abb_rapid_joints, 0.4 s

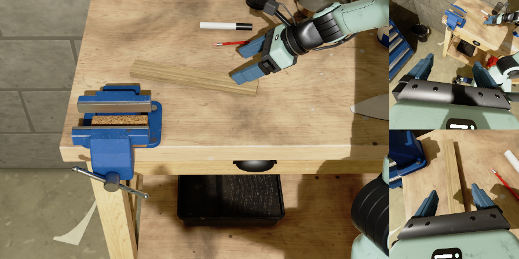R joints -23 -22 -92 112 51 35 71, 154 -609 69, 75 -18 -64, -24 -97 0, 80. L joints -40 -17 -19 105 20 64 119, 272 70 308, 20 -77 -61, -95 -30 7, 94. Torso joints 285. Camera 264 297 864, 0 -67 -75, -100 1 0
T_ROB_R: MoveAbsJ [-22.7,-21.6,-91.9,111.6,51.2,34.9,70.7], vmax, fine, tool0;
T_ROB_R: g_MoveTo 80.0;
T_ROB_L: MoveAbsJ [-40.3,-16.9,-19.1,104.7,19.8,64.0,118.6], vmax, fine, tool0;
T_ROB_L: g_MoveTo 94.0;
Set_torso [284.9];

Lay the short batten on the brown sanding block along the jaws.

T_ROB_R: MoveAbsJ [-28.0,-23.6,-95.2,112.0,51.0,31.7,69.6], vmax, fine, tool0;
T_ROB_R: g_MoveTo 77.1;
T_ROB_L: MoveAbsJ [-40.3,-16.9,-19.0,104.7,19.7,63.9,118.6], vmax, fine, tool0;
